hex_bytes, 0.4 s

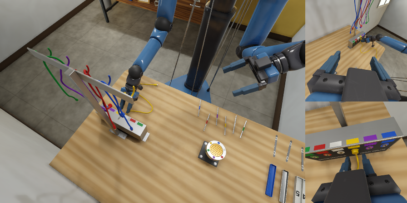R -183 765 376, -34 71 -62, -88 0 47, 36. L 269 436 323, -86 50 -8, -9 0 100, 94. Base. Camera 831, -3 87 49, 100 3 0

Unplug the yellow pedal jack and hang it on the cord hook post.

87A7FF88B8008008009CF800800800800800800000800800800
